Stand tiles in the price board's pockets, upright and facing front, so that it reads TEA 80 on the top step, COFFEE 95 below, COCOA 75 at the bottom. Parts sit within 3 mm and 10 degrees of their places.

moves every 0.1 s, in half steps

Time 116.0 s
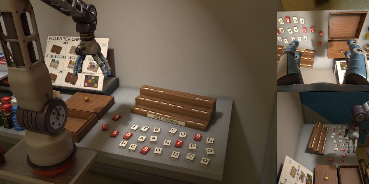C526 R444608524500600500406500535126t518426647i518574647m482574647r482426647e411506445

hold
B500495500
B500482500
B500466500
B500454499
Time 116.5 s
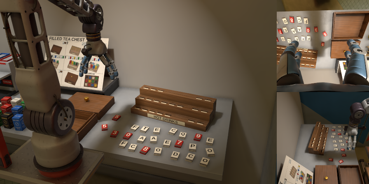C526 R453608521500600500406500535126t518426647i518574647m482574647r482426647e418506442

B500451499
B500457500
B500470500
B500487500
hold
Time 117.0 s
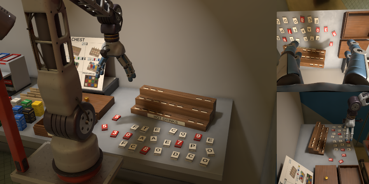C526 R469608515500600500406500535126t518426647i518574647m482574647r482426647e437506436

hold
hold
hold
hold
R513494510496502500500t500501500i500499500m500499500r500501500
R529488519489504504500t500505500i500495500m500495500r500505500
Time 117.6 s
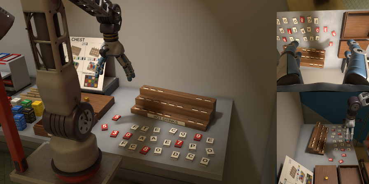C526 R469607516500600499407500536126t518426647i518574647m482574647r482426647e437506437

R540484524476504509500t500508500i500492500m500492500r500508500
R546482524461502514500t500510500i500490500m500490500r500510500
R551486524451502518500t500510500i500490500m500490500r500510500
R553486519447504521500t500508500i500489500m500489500r500511500
R555488515447504523500t500506500i500489500m500489500r500511500
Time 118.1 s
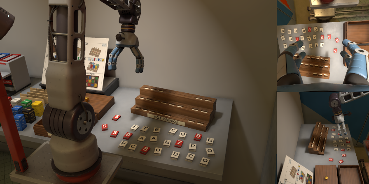C526 R481602521485592464408500538103t518440647i518559647m482559647r482441647e451510465

R556490511447506523500t500505500i500489500m500489500r500511500
R557492505454508521500t500506500i500489500m500489500r500511500
R555494498462510518500t500507500i500489500m500489500r500511500
R548496495475510513500t500508500i500489500m500489500r500511500
R538498493486508507500t500508500i500489500m500489500r500511500
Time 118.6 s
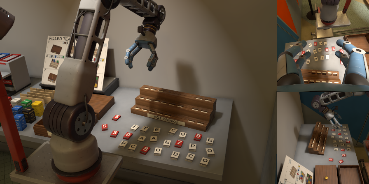C526 R495599521467569435411500546077t518450647i518543647m482543647r482457647e468523488

R521496492t500508500i500489500m500489500r500511500
R507500499498502499500t500509500i500488500m500488500r500512500
R500500500t500509500i500488500m500488500r500512500
Rt500509500i500494500m500494500r500506500
Rt500510500i500495500m500495500r500505500
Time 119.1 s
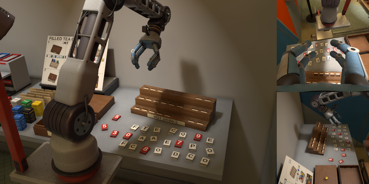C526 R498599520465567435412500548048t518463647i518527647m482527647r482473647e470524489

Rt500511500
Rt500504499i500493498m500493498r500507498
Rt500512497i500481494m500481494r500519494
R500502500t500503500i500501500m500501500r500499500
R500510500i500505501m500505501r500495501e501508503
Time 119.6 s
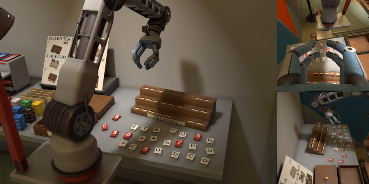C526 R498599520465567435412500548022t518477645i518515644m482515644r482485644e470524489

R502520501e501518503
R501528503e501526503
R499534502e501532503
R500544500e500536504
R502552501e502538505
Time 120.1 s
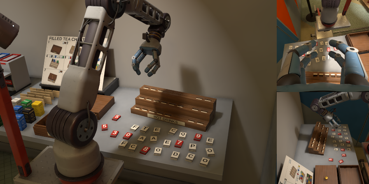C526 R498608521465567435412500548034t518475647i518524646m482524646r482476646e471531490

R500550500e502538505
R500544500e501538503
R500538500e499538502
R500542500e499538502
R498542499e499538502
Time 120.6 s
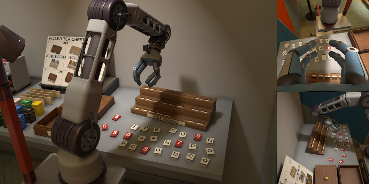C526 R498620521465567435412500548034t518475647i518525646m482525646r482475646e471542491

R500542500e500538500
R500538500e500538500
R501540498e500538500
R501540498e500538500
R500542500e500540500
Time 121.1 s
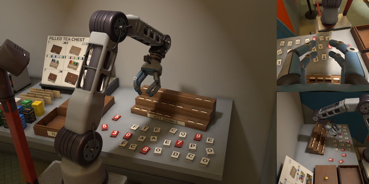C526 R498631521465567435412500548034t518475647i518525646m482525646r482475646e471552491

R498542499e500542500
R498544499e500542500
R500542500e500542500
R500540500e500542500
R500540500e500542500
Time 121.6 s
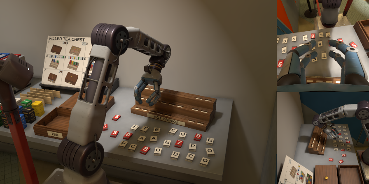C526 R498643520465567435412500548034t518475647i518525646m482525646r482475646e471564491

R498538499e499542497
R498542499e501544498
R500542500e501544498
R500542500e501544498
R500536500e499544497
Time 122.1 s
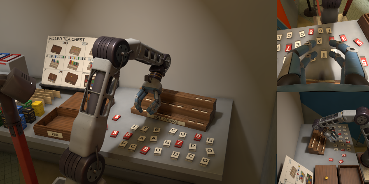C526 R498654520465567435412500548034t518475647i518525646m482525646r482475646e471575490

R502528501e498542495
R502518501e499528497
R500508500
hold
hold
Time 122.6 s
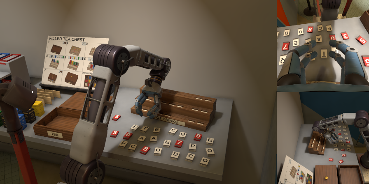C526 R498658520465567435412500548034t518475647i518525646m482525646r482475646e470581490

hold
R500510500497500503500
R499522502493500506500
R498538504486502507500
R498548504483502510500
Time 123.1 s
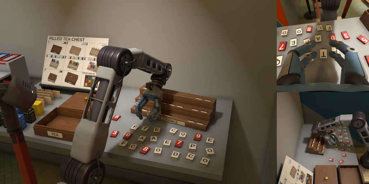C526 R498664521461560430412500548034t518475647i518525646m482525646r482475646e473584494

R498542504486500507500
R499526502492500503500
hold
R502504501499500502500
hold
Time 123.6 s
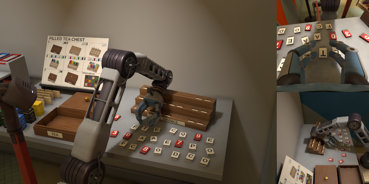C526 R498669521460555427412500548034t518475647i518525646m482525646r482475646e476589499

hold
R500514500
R500526500
R500524500
R500516500
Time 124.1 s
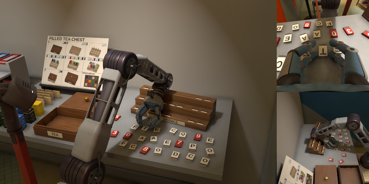C526 R498673521460555427412500548034t518475647i518525646m482525646r482475646e477590500

hold
hold
Rt500502500i500499501m500499501r500501501
R501502503499502502500t500506500i500496501m500496501r500504501
Ri500492500m500492500r500508500
Rt500506500i500494500m500494500r500506500
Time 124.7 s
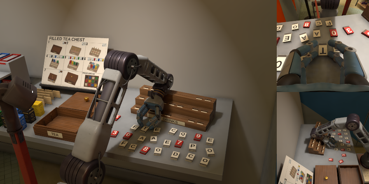C526 R498673522459554427413500549024t518480647i518520647m482520647r482478647e478591501

Rt500506500i500494500m500494500r500506500
Rt500502499i500498499m500497499r500503499
Rt500501499i500497499m500496498r500505498
R498500499
R497484501506498496500
R498466504513498490500
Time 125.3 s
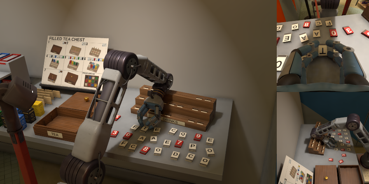C526 R498672522460556428413500549016t518484646i518515646m482519646r482479647e477590500

R498450510522498484500
R497446518530496476500
R493444525537496470500
R492446534541496470500
R494448539544496469500
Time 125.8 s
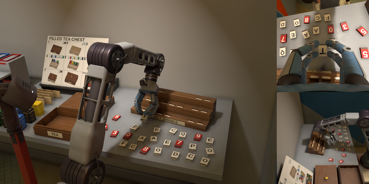C526 R497659528477582447412506547016t518484646i518515646m482519646r482479647e464577485

R496452544544496469500
R496456549544496469500
R495460552545496472500
R496462559547496472500
R498464565548498475500
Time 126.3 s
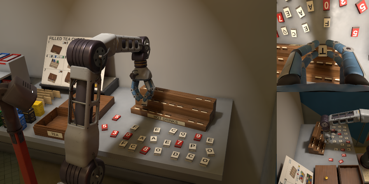C526 R497648543505599486412511547016t518484646i518515646m482519646r482479647e452570469

R498466569550498476500
R500470574550498476500
R501476583550498480500
R501484588551500483500
R504498582548500486500
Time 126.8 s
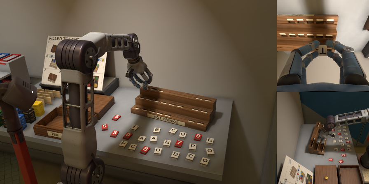C526 R497640566524592531414506550016t518484646i518515646m482519646r482479647e446567461

R505512574539500491500
R506522553524500495500
R504528530
R503520512
hold
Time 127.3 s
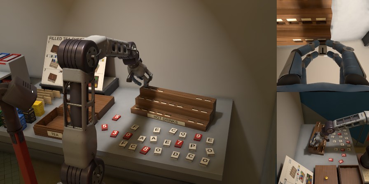C526 R498644578528583548414500551016t518484646i518515646m482519646r482479647e447568464

hold
hold
hold
R500500500
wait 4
R503506497
R504512495
R503516497
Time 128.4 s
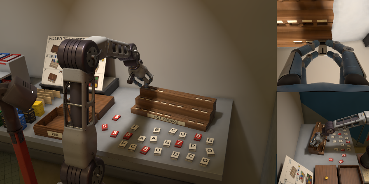C526 R499646578528583548414500551016t518484646i518515646m482519646r482479647e447568464

R500514500
R500514500
R500514500
R500510500
hold
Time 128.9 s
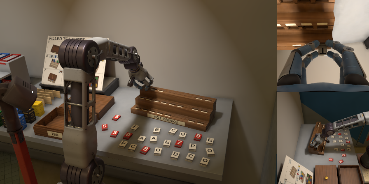C526 R499650578528583548414500551016t518484646i518515646m482519646r482479647e448568465

R500500500
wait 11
Rt500499500i500501500m500497499r500504499
R500502500t500496501i500505501m500501500r500501500
Rt500493501i500508501m500504500r500497500
Rt500492500i500509500m500505500r500496500
Ri500506500m500505500
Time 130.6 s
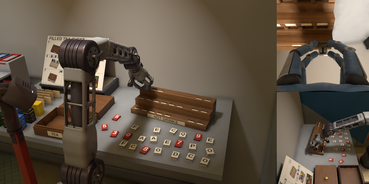C526 R499650578528583548414500551028t518478647i518522647m482522646r482477647e448568465

Rt500497500m500503500
R496496494m500501500
R493492486497500501500
R492486473
R493484460492498499500
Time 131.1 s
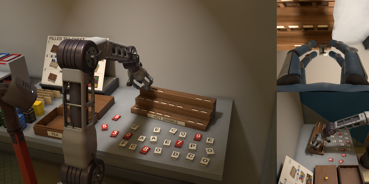C526 R498648575528584547414500551034t518475647i518524646m482525647r482475647e446568462

R499484436477496497500
R506492420461492499500
R512500412452492501500
R518508414446492503500
R520514419445494507500
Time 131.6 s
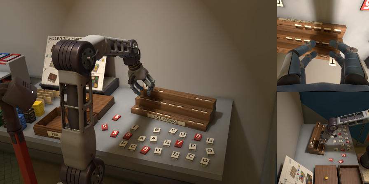C526 R500647553526595518411517542034t518475647i518524646m482525647r482475647e446567458

R520516424445494511500
R521518431445496516500
R521522437445498517500
R521526442446498520500
R520528448447498523500
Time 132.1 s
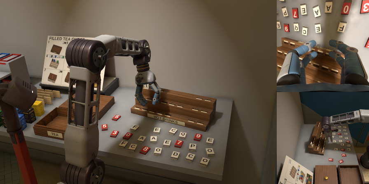C526 R505652533512595470406521528034t518475647i518524646m482525647r482475647e454570471

R522532455448500523500
R521534457449502526500
R519538460450504529500
R519540467453504528500
R517540477458502526500
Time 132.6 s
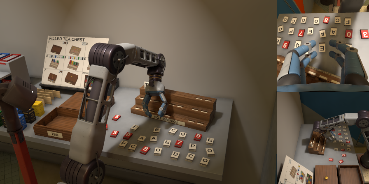C526 R510661521490572431403508522034t518475647i518524646m482525647r482475647e468581490

R512538483466502522500
R507536490476502516500
R505532493485502509500
R503520497493500506500
hold
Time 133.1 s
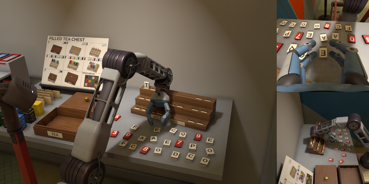C526 R511669518481555419403500523034t518475647i518524646m482525647r482475647e477590500

hold
R498514499
R498528499
R499526502
R499516502
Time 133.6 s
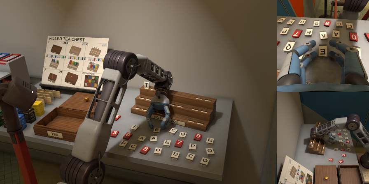C526 R511673518481555419403500523034t518475647i518524646m482525647r482475647e477591501

R500508500
hold
hold
Rt500504500i500497500m500497500r500503500
R500500500498500499500t500507500i500493500m500493500r500507500
Rt500510500i500490500m500490500r500510500
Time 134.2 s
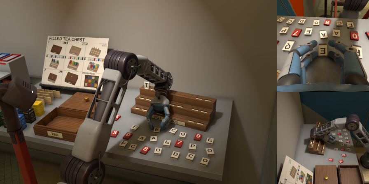C526 R511673518481554418403500523026t518479647i518521647m482522647r482478646e477592502

Rt500505500i500495500m500495500r500505500
Rt500505500i500495500m500500499r500499500
Rt500501499i500498499m500496498r500504498
hold
R500498500i500500499
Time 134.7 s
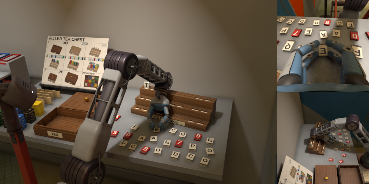C526 R511673518481554418403500523014t518485646i518515646m482521646r482480646e478592502

R499482502505500498500t500499500r500504499
R498464506514500493500
R497450512523498486500
R495444517533498479500
R493442525541498476500
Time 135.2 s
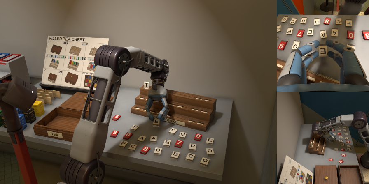C526 R510663521490572431403507522015t518484646i518515646m482521646r482480646e471583493

R493444532546498474500
R492448538548498475500
R492452543550500476500
R495456548551502478500
R493458551551502478500
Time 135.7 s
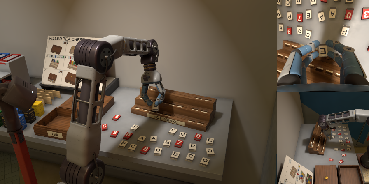C526 R509650534509595470406517528015t518484646i518515646m482521646r482480646e458572475

R493462556553502479500
R495464561554504482500
R495470566553504484500
R495474572552506486500
R497480577555508489500
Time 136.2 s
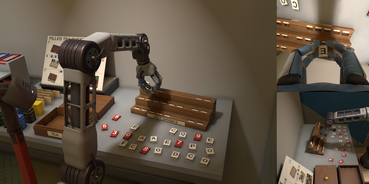C526 R508642553524596517410515541016t518484646i518515646m482521646r482480646e449568462

R498486580553508493500
R500498576548508495500
R499512567540508498500
R502524546525506502500
R503528528510504502500
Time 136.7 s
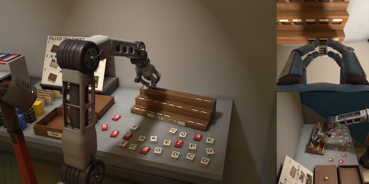C526 R508643571528584546414501551016t518484646i518515646m482521646r482480646e448567460

R503520514
R500508504502500501500
R500502500
hold
hold
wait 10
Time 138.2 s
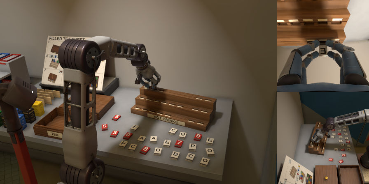C526 R508645572528584547414500551016t518484646i518515646m482521646r482480646e449568462

R500506500
R500510500
R499512502
R500514500
R500516500
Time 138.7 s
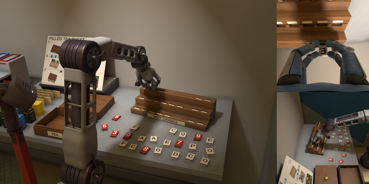C526 R508648572528584547414500551016t518484646i518515646m482521646r482480646e449568463

R500516500
R500510500
hold
hold
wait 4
R500502500
